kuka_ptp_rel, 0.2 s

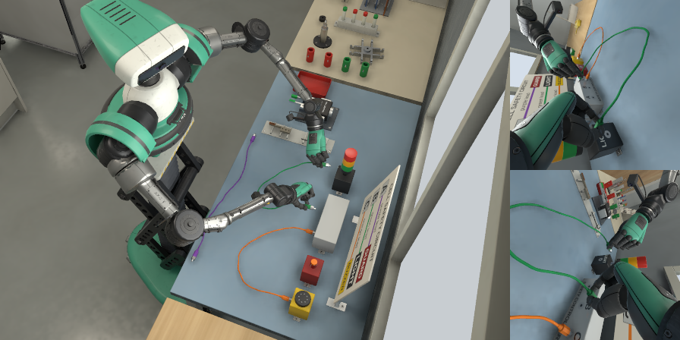R joints 60 25 -86 80 63 -30 -44, 531 43 105, 52 1 -85, -3 100 -1, 0, tips 16 36 124, 16 58 126, 7 45 63, -10 43 55, -22 42 51. L joints 63 59 -90 85 120 -29 -103, 530 241 104, 52 1 -86, -1 100 1, 2, tips 18 -35 124, 16 -58 126, 7 -45 62, -10 -44 55, -22 -42 50. Torso joints 428. Base. Camera 672 -908 1681, -19 54 -82, 93 36 2

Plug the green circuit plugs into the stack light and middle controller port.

R: PTP_REL {A1 0.03, A2 -0.34, A3 0.00, A4 -0.57, A5 0.40, A6 0.00, A7 -0.41}
R: GRIP(0.2)
R: SET_thumb({thumb_x -0.9, thumb_y -10.4, thumb_z 7.8})
R: SET_index({index_x -1.7, index_y 9.1, index_z 8.1})
R: SET_middle({middle_x 0.0, middle_y 0.0, middle_z -1.1})
L: PTP_REL {A1 -0.18, A2 -0.27, A3 0.23, A4 -0.58, A5 0.37, A6 -0.26, A7 -0.45}
L: GRIP(0.0)
L: SET_thumb({thumb_x -0.9, thumb_y 2.9, thumb_z 1.9})
L: SET_index({index_x -0.4, index_y -4.0, index_z 1.8})
